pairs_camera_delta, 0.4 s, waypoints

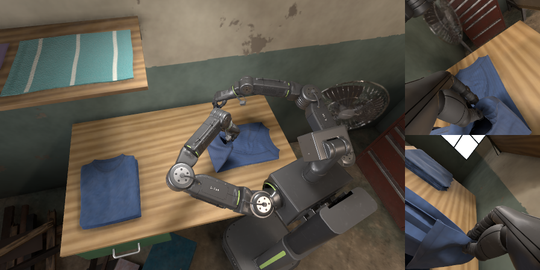R 76 -143 1267, -22 55 81, -98 -14 -17, 0, tips 13 31 105, 18 44 106, 5 43 107, -10 38 102, -23 40 92. L 129 25 1150, -18 63 75, -86 26 -43, 1, tips 13 -30 105, 19 -43 106, 2 -42 105, -10 -40 103, -23 -40 92. Base. Camera 1202, 2 -58 -82

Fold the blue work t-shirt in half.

R: position x=+78 y=-3 z=+33 rotation rx=-0.4 ry=-1.3 rz=+1.0 thumb thumb_x=+4 thumb_y=+33 thumb_z=-18 index index_x=-3 index_y=-22 index_z=-11 middle middle_x=+0 middle_y=-13 middle_z=-7 ring ring_x=+0 ring_y=+0 ring_z=+0 little little_x=+0 little_y=+0 little_z=+0 | L: position x=+76 y=-2 z=+33 rotation rx=-0.7 ry=-1.1 rz=+0.8 grip=-1 thumb thumb_x=+4 thumb_y=-34 thumb_z=-18 index index_x=-3 index_y=+18 index_z=-9 middle middle_x=+2 middle_y=+8 middle_z=-5 ring ring_x=+1 ring_y=+4 ring_z=-2 little little_x=+0 little_y=+0 little_z=+0 | base forward=+0 left=+0 turn_left=+0.0
